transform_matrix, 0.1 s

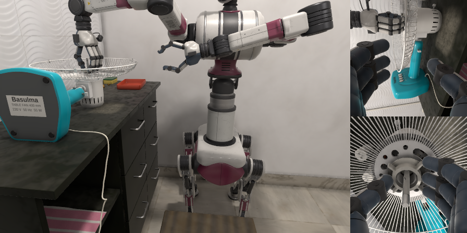R 391 -603 1032, 0 -1 -100, 27 96 0, 37, tips 0 -30 145, 23 26 147, 0 25 147, -23 26 147. L 384 -273 1068, 1 -98 -22, 1 22 -98, 49, tips 0 34 145, 23 -33 147, 0 -32 146, -23 -33 147. Camera 1324 -117 1156, -94 -11 -33, -12 99 0
right matrix: -0.962 0.273 0.002 0.391 0.273 0.962 -0.005 -0.603 -0.003 -0.004 -1.000 1.032; gripper: 0.037; thumb: 0.000 -0.030 0.145; index: 0.023 0.026 0.147; middle: 0.000 0.025 0.147; ring: -0.023 0.026 0.147
left matrix: -1.000 0.006 0.007 0.384 -0.006 0.218 -0.976 -0.273 -0.008 -0.976 -0.218 1.068; gripper: 0.049; thumb: 0.000 0.034 0.145; index: 0.023 -0.033 0.147; middle: 0.000 -0.032 0.146; ring: -0.023 -0.033 0.147

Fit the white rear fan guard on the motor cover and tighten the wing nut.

right matrix: -0.690 0.724 0.000 0.392 0.724 0.690 0.003 -0.602 0.002 0.002 -1.000 1.032; gripper: 0.022; thumb: 0.000 -0.021 0.143; index: 0.023 0.022 0.146; ring: -0.023 0.022 0.146
left matrix: -1.000 0.006 0.007 0.384 -0.005 0.218 -0.976 -0.273 -0.008 -0.976 -0.218 1.068; gripper: 0.050; thumb: 0.000 0.035 0.145; middle: 0.000 -0.033 0.146
